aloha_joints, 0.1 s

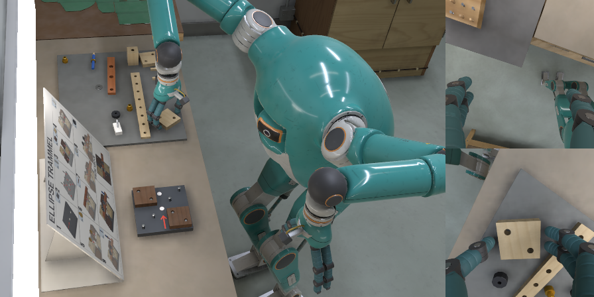R joints 131 87 -106 139 96 -70 55, 358 -225 28, -1 0 -100, 94 34 -1, 69, tips 0 -44 145, 12 42 147, -12 42 147. L joints 68 133 -30 106 -53 95 -78, 353 463 238, 0 0 -100, 0 -100 0, 126, tips 0 75 145, 12 -74 147, -12 -74 147. Torso joints 376. Base. Camera 929 986 1339, -37 -57 -73, -89 46 9
[1.181, 2.314, -0.524, 1.858, -0.920, 1.652, -1.356, 1.00, 0.000, 0.075, 0.145, 0.012, -0.074, 0.147, -0.012, -0.074, 0.147, 2.292, 1.522, -1.855, 2.433, 1.678, -1.224, 0.963, 0.55, 0.000, -0.044, 0.145, 0.012, 0.042, 0.147, -0.012, 0.042, 0.147, 0.376, 0.000, 0.000, 0.000]

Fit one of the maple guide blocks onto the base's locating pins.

[1.180, 2.313, -0.524, 1.857, -0.920, 1.652, -1.356, 1.00, 0.000, 0.075, 0.145, 0.012, -0.074, 0.147, -0.012, -0.074, 0.147, 2.286, 1.521, -1.857, 2.433, 1.671, -1.219, 0.965, 0.55, 0.000, -0.043, 0.145, 0.012, 0.043, 0.147, -0.012, 0.043, 0.147, 0.376, 0.000, 0.000, 0.000]
